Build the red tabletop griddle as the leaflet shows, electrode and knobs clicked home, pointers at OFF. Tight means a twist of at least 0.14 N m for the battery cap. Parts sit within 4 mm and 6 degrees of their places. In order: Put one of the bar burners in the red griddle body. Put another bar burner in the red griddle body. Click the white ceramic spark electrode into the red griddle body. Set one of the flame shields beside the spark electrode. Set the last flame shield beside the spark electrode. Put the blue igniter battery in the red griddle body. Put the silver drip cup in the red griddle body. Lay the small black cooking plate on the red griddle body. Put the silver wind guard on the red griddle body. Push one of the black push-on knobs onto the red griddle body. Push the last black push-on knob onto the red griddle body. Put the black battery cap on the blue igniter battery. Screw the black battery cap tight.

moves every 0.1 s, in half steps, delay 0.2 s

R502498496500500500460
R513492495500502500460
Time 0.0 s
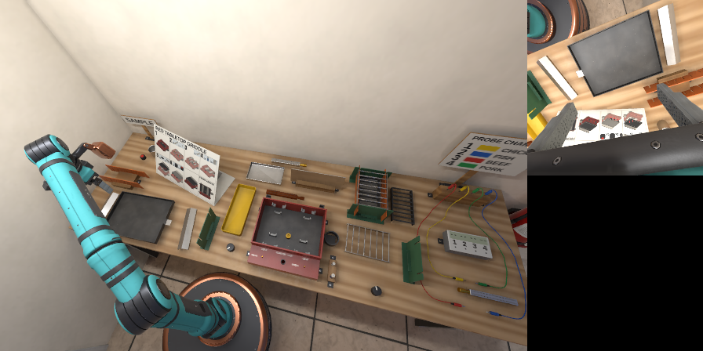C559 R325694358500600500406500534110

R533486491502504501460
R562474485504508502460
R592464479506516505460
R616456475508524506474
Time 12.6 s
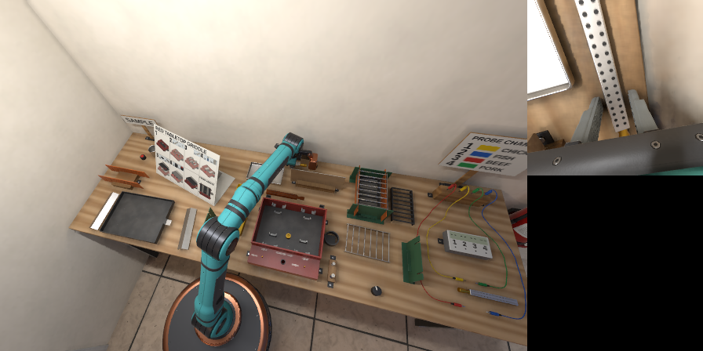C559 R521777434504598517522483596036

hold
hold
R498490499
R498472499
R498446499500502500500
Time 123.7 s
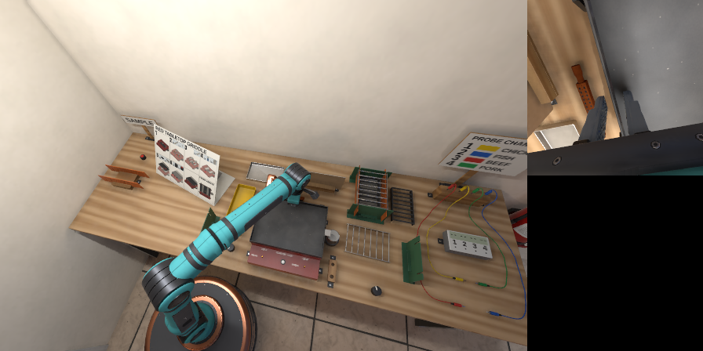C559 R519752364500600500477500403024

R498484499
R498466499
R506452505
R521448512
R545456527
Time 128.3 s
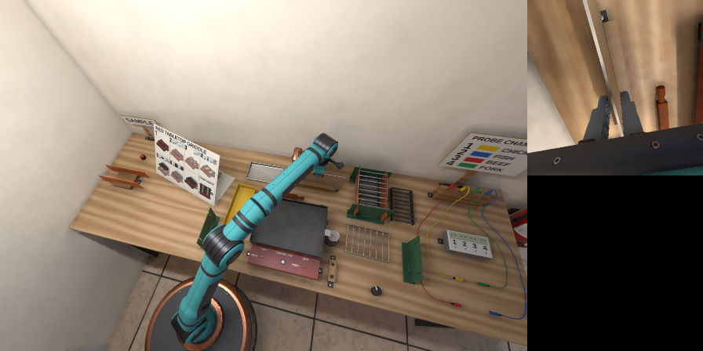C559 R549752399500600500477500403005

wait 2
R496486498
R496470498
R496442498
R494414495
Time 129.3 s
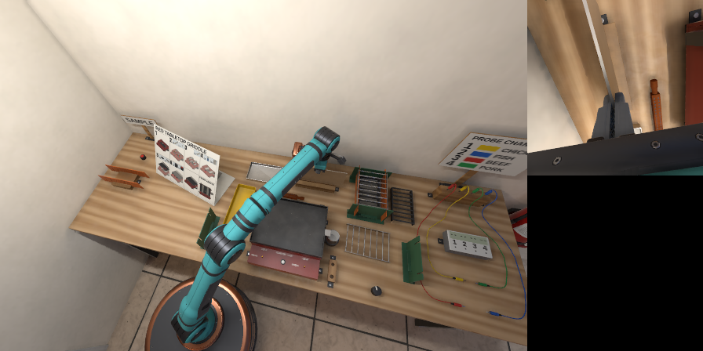C559 R548740398499600500477500403003

R416412410
R409426402
R406438399
R406446399
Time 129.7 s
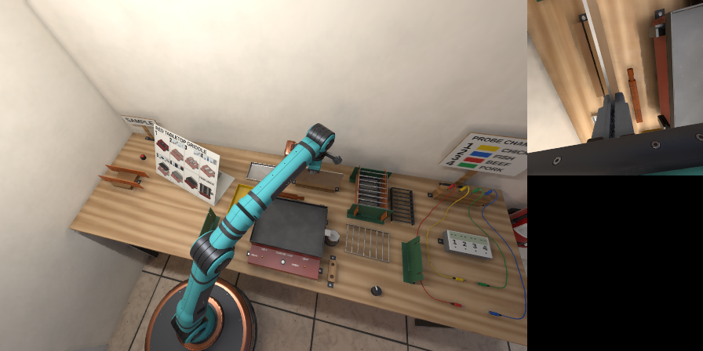C559 R538725387500600500477500403003

R413460407
R428478422
R447498444
R469514468
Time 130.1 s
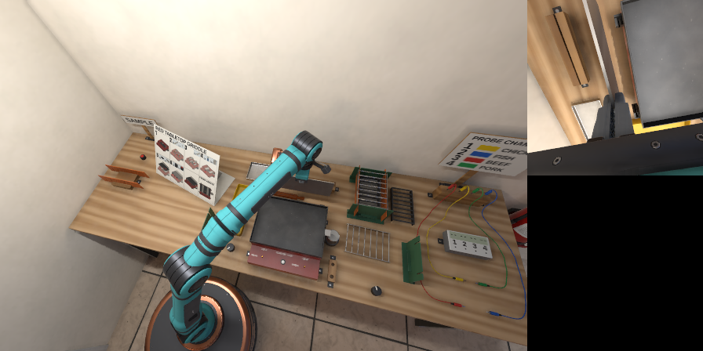C559 R524718372500600500477500403003

R483518483
R494514495
hold
hold
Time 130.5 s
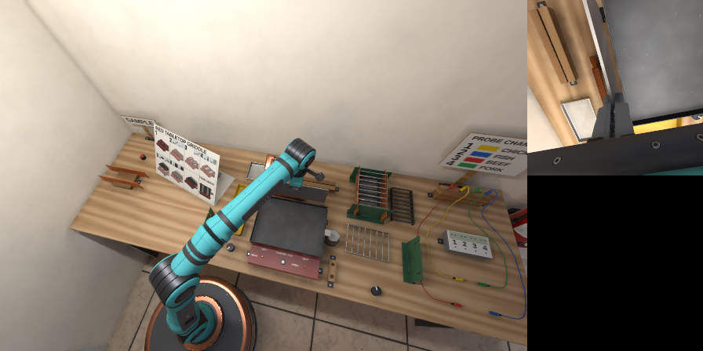C559 R520720367500600500477500403003

R496496498
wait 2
R498506499503500504500
R499516497503500508500
R501528498504500511500
R501534498502500510500
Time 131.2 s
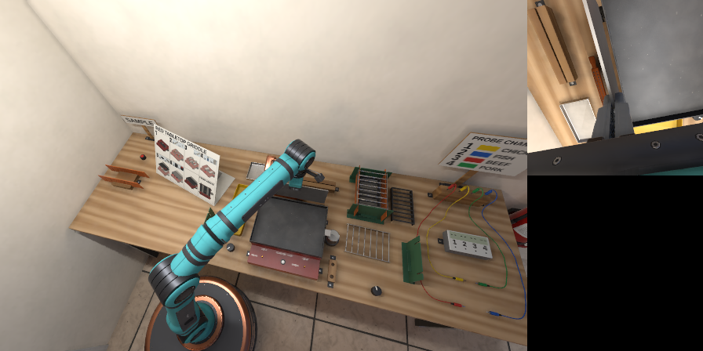C559 R520721366499600500477500403003

R501536498501500507500
R499536497
R502532496
R504526495
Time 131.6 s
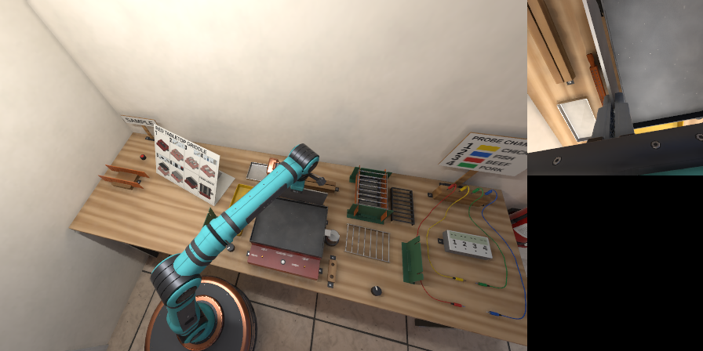C559 R520726366494600502477500403003

R506520496
R506518496
R503518499
R498520499500500496500
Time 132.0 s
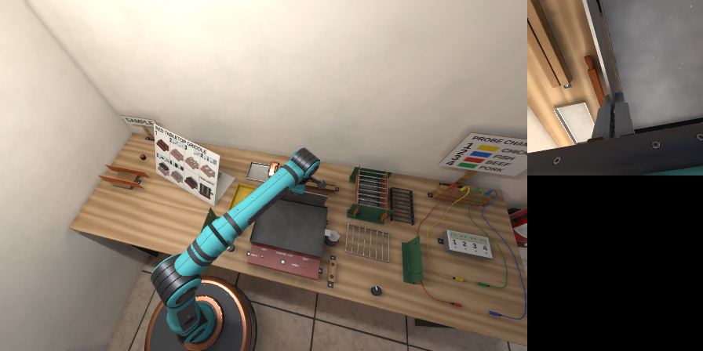C559 R521731366493600502477500403003

R493526501498500490500
R488532501497500488500
R488532501497500488500
R489530499
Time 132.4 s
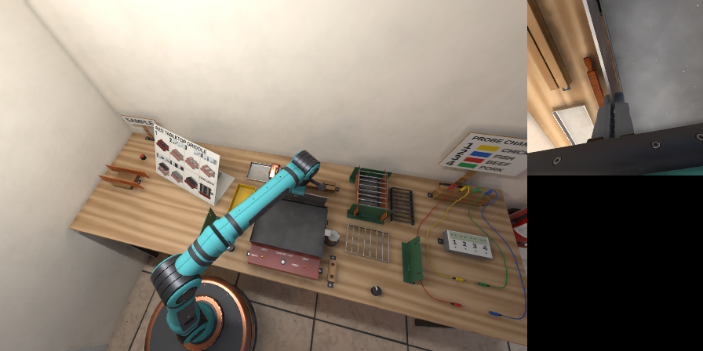C559 R521734366493600502477500403003

R491522500500500496500
R494518499
hold
hold
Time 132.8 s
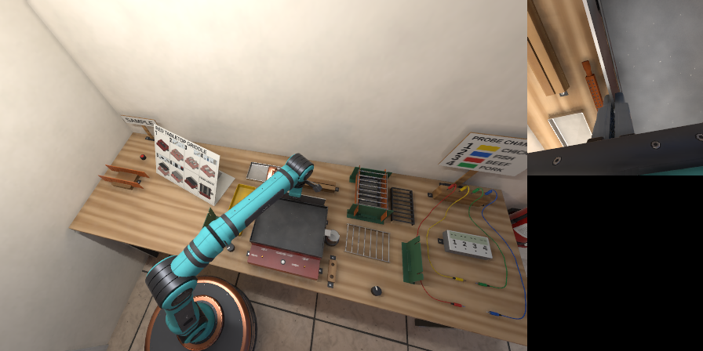C559 R520741366499600500477500403003

hold
hold
R496498500500500500540
R496498500500500500540
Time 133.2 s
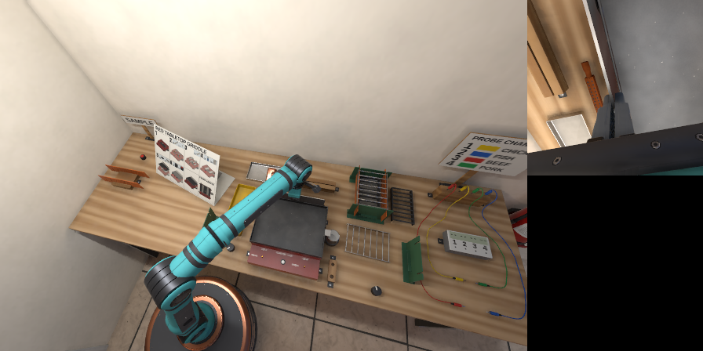C559 R520742366500600500477500403003

R496498500500500500540
R498498499500500500520
hold
hold
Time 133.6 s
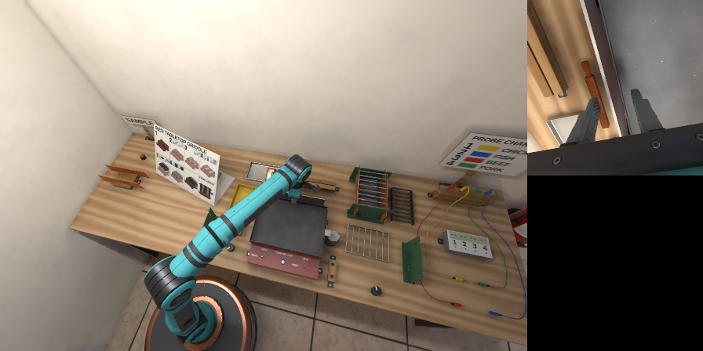C559 R519742367500600500477500403052

R496486498
R496466498
R493440497500502500500
R485420491500504500500
R464416477500512500500
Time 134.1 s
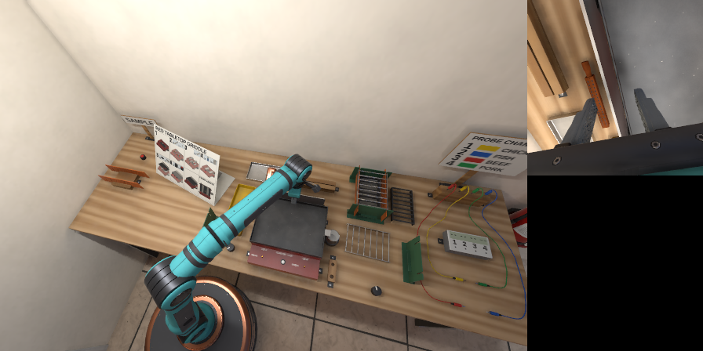C559 R519742367500600500477500403052

R439430460500524500500
R414452447500536500500
R397476437500544500500
R393494432500548500500
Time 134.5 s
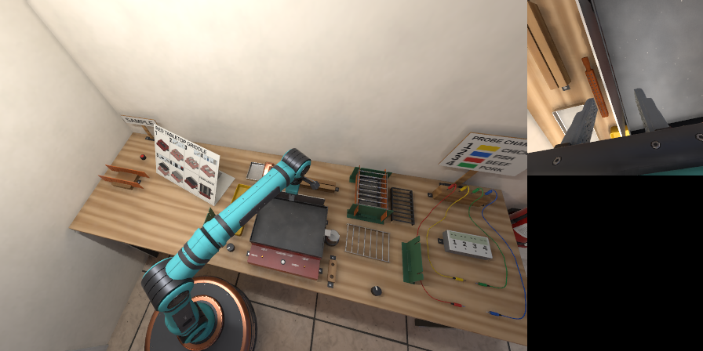C559 R516730364500600500472500404052

R391506431500550500500
R391514431502550501500
R389520431502550501500
R389522431502550501500
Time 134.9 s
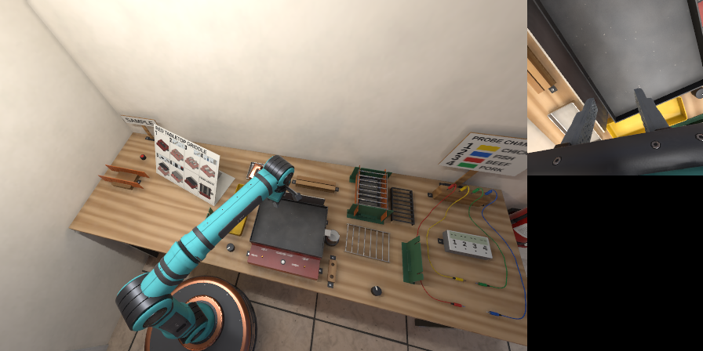C559 R502727356500600500453500412052

R389522431499550502500
R391524431499550502500
R393524432500550500500
R393526432500550500500
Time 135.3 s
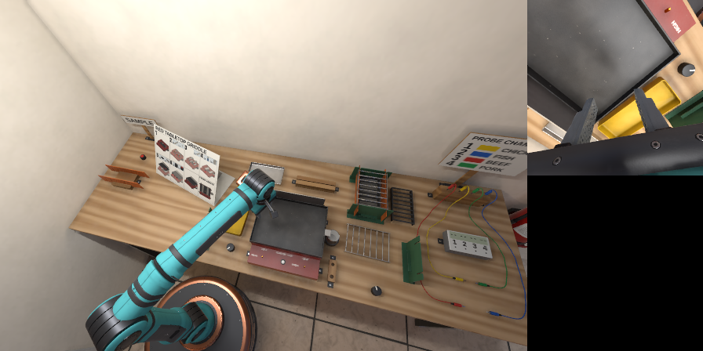C559 R486730345500600501431501428052

R393528432500550500500
R394534433500550500500
R395544436500550500500
R403554437500550500500
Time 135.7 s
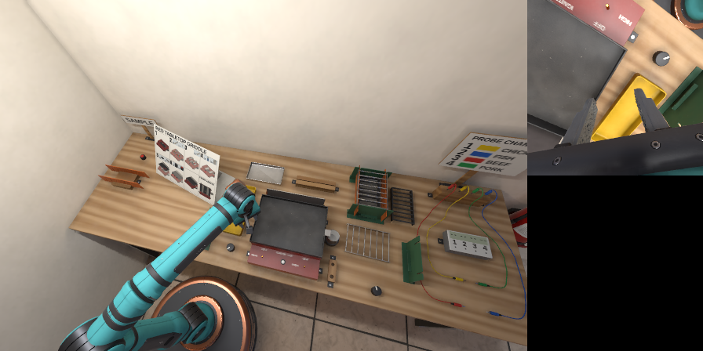C559 R467735333500600500412500452052

R410568442502550501500
R424578451501546503500
R441588461501540503500
R459582474499528502500
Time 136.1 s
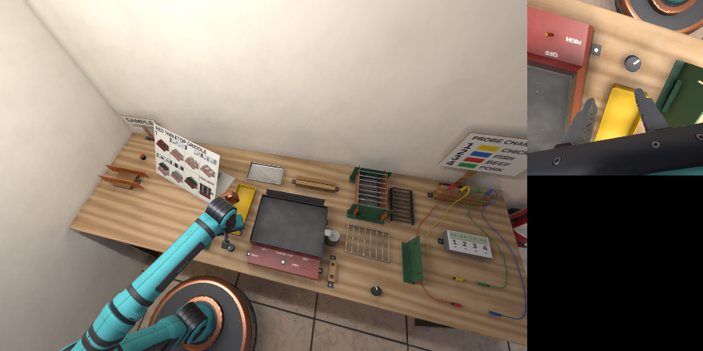C559 R452743324501600500403501477052

R476568485500518500500
R488544492
hold
hold
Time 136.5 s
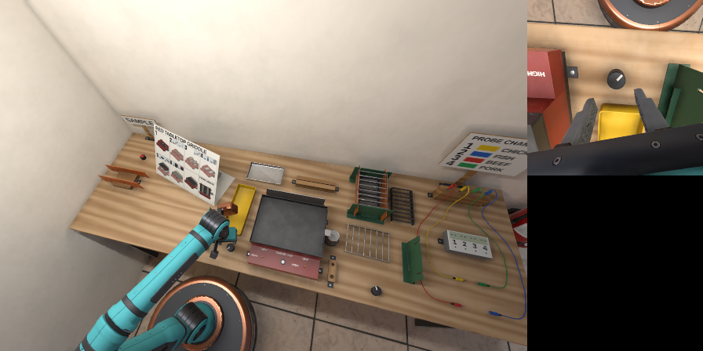C559 R444756319500600500400500496052

R499502497
hold
hold
hold
